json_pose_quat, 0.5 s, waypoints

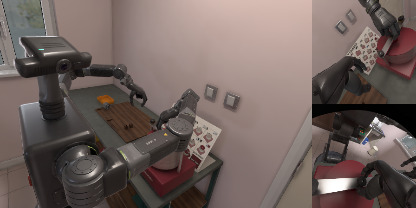R 491 14 287, 0 1 -100, -85 53 1, 37, tips 16 20 124, 24 72 126, 6 72 125, -10 42 58, -22 41 53. L 462 259 347, 0 0 -100, -88 48 0, 41, tips 15 -19 124, 24 -75 126, 7 -75 125, -10 -40 66, -22 -39 60. Base. Camera -61 -550 812, 58 70 -43, 79 -60 8
{"right": {"position": [0.491, 0.014, 0.287], "rotation": [0.000, 0.483, -0.875, -0.004], "gripper": 0.037, "thumb": [0.016, 0.020, 0.124], "index": [0.024, 0.072, 0.126], "middle": [0.006, 0.072, 0.125], "ring": [-0.010, 0.042, 0.058], "little": [-0.022, 0.041, 0.053]}, "left": {"position": [0.462, 0.259, 0.347], "rotation": [0.000, 0.510, -0.860, 0.000], "gripper": 0.041, "thumb": [0.015, -0.019, 0.124], "index": [0.024, -0.075, 0.126], "middle": [0.007, -0.075, 0.125], "ring": [-0.010, -0.040, 0.066], "little": [-0.022, -0.039, 0.060]}, "base": [0.000, 0.000, 0.000]}

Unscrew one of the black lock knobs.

{"right": {"position": [0.491, 0.011, 0.287], "rotation": [0.001, 0.032, -0.999, -0.002], "gripper": 0.038, "thumb": [0.015, 0.020, 0.124], "index": [0.024, 0.073, 0.125], "ring": [-0.010, 0.040, 0.065], "little": [-0.021, 0.039, 0.058]}, "left": {"position": [0.462, 0.257, 0.347], "index": [0.024, -0.074, 0.126], "ring": [-0.010, -0.040, 0.067], "little": [-0.021, -0.040, 0.060]}, "base": [0.000, 0.000, -0.001]}
